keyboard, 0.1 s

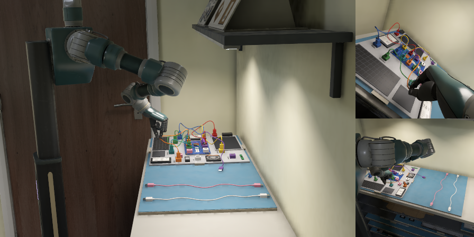R -94 497 1804, 1 100 -1, 99 -1 11, 0, tips 17 40 126, 20 52 126, 7 45 63, -10 42 56, -22 42 51. Camera 593, -1 23 97, 100 3 0

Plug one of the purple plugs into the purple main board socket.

> r4 z3 thumb -1 -9 1 index -1 10 1 middle 0 -1 3 little 0 -2 3
